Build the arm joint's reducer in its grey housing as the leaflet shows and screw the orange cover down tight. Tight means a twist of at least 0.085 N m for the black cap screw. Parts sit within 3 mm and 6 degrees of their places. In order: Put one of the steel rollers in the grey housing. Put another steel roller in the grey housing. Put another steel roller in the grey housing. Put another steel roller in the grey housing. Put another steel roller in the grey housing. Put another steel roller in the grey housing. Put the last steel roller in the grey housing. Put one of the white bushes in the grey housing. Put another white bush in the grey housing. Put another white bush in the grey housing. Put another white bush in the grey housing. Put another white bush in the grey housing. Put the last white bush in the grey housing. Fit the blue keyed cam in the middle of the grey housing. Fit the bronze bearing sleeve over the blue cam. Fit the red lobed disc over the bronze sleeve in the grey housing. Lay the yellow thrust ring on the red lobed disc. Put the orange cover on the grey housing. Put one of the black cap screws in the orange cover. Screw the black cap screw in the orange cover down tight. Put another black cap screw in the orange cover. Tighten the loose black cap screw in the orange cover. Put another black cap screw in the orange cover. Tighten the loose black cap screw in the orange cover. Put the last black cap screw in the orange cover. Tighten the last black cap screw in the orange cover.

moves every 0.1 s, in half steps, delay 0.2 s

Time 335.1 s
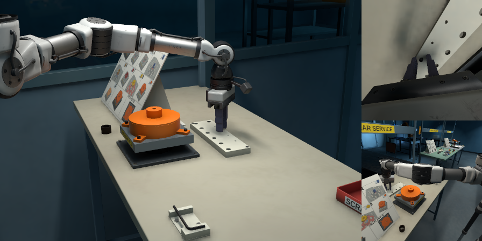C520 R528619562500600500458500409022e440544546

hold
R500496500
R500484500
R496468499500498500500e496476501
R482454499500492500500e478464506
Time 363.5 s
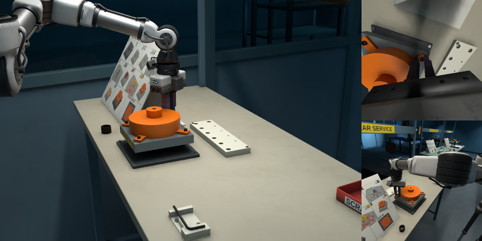C520 R489606558500600500561500579009e402522551

hold
R498500499500524500500
R498500499500564500500e495510503
R498500499498598499500
R498500499498610499500e495518505
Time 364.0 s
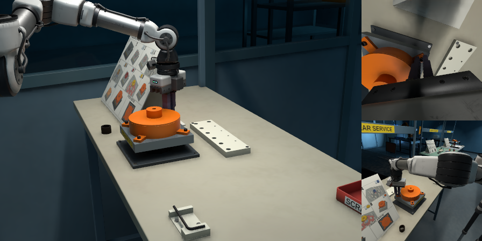C520 R489606558500600500565500576008e402523551

R500500500500612500500
R500500500500612500500e499516504
R500500500500612500500
R500500500500612500500e499516504
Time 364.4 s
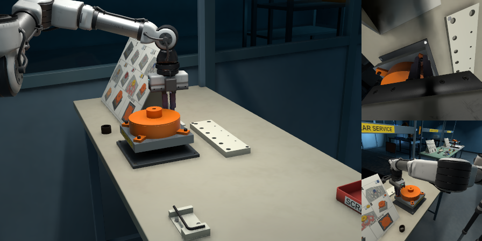C520 R489606558501600500599499515008e401526552

R500500500500612500500
R500500500500612500500e497516503
R501500498500612500500
R501500498500612500500e499512502
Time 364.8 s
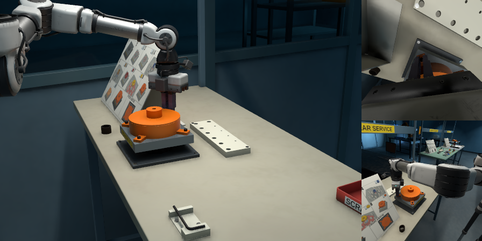C520 R488606558500600500581500441008e400530553

R501500498498612499500
R501498498498612499500e499512502
R501498498498610499500
R501498498500610500500e498510501
